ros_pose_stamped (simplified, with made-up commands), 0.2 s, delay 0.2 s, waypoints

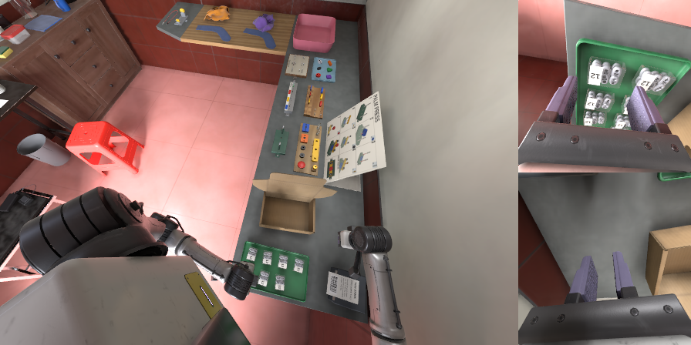R 471 -149 917, 0 0 -100, -63 78 -1, 24. L 114 19 848, 4 -6 -100, 82 57 0, 68. Base. Camera 201 45 1629, 29 31 -90, 74 -67 0
right_pose: {position: {x: 0.4708, y: -0.1486, z: 0.9171}, orientation: {x: -0.335, y: 0.942, z: -0.003, w: 0.001}}
right_gripper: {position: 0.0243}
left_pose: {position: {x: 0.1141, y: 0.0187, z: 0.8477}, orientation: {x: 0.461, y: 0.887, z: -0.016, w: 0.031}}
left_gripper: {position: 0.0680}
base: {forward: 0.0000, left: 0.0000, turn_left: 0.000}

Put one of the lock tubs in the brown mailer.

right_pose: {position: {x: 0.4718, y: -0.1477, z: 0.9173}, orientation: {x: -0.339, y: 0.941, z: -0.003, w: 0.001}}
left_pose: {position: {x: 0.1148, y: 0.0194, z: 0.8346}, orientation: {x: 0.459, y: 0.888, z: -0.017, w: 0.031}}
base: {forward: -0.0002, left: -0.0002, turn_left: -0.001}
